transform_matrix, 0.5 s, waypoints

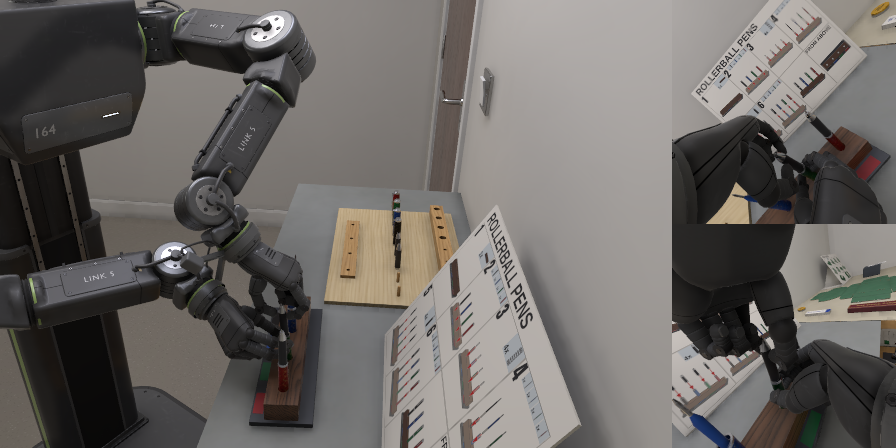R 543 13 72, 57 62 -53, 73 -68 0, 8, tips 13 29 105, 19 49 105, 6 49 105, -8 36 47, -18 35 43. L 542 13 117, 6 6 -100, -91 -42 -8, 6, tips 14 -26 90, 16 -53 92, 5 -37 59, -8 -33 54, -18 -34 48. Base. Camera 977 -480 616, -51 73 -46, 81 58 2
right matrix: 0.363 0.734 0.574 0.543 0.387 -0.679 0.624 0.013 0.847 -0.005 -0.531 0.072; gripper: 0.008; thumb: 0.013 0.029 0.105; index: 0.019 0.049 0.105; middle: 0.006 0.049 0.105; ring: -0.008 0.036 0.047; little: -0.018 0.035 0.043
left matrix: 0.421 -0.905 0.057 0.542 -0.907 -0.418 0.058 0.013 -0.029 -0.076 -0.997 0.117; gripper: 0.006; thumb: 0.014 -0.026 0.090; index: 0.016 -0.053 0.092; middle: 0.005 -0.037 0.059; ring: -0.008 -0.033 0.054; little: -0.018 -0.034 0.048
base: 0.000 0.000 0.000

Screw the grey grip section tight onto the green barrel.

right matrix: 0.363 0.734 0.574 0.542 0.387 -0.679 0.624 0.012 0.847 -0.004 -0.531 0.072; gripper: 0.000; thumb: 0.013 0.046 0.098; index: 0.018 0.040 0.101; middle: 0.005 0.040 0.101
left gripper: 0.000; thumb: 0.014 -0.041 0.085; index: 0.018 -0.037 0.086; middle: 0.005 -0.038 0.059; little: -0.018 -0.034 0.047
